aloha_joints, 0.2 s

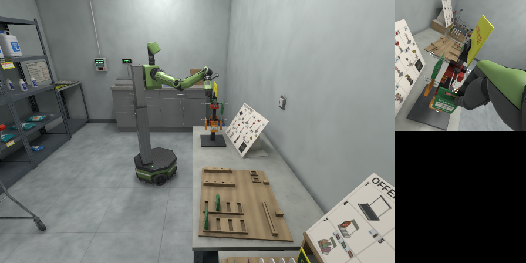R joints 57 69 50 -99 63, 338 -797 1171, 8 -11 -99, -47 -88 6, 0, tips 15 40 125, 16 53 126, 6 45 64, -10 42 57. Torso joints 729. Base. Camera -344 -2148 1579, 35 84 -42, 92 -39 1
[0.990, 1.206, 0.880, -1.729, 1.095, 0.00, 0.015, 0.040, 0.125, 0.016, 0.053, 0.126, 0.006, 0.045, 0.064, -0.010, 0.042, 0.057, 0.729, 0.000, 0.000, 0.000]

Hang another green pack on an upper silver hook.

[1.018, 1.215, 0.825, -1.669, 1.073, 0.00, 0.017, 0.050, 0.122, 0.017, 0.046, 0.124, 0.006, 0.045, 0.064, -0.010, 0.042, 0.057, 0.729, 0.000, 0.000, 0.000]
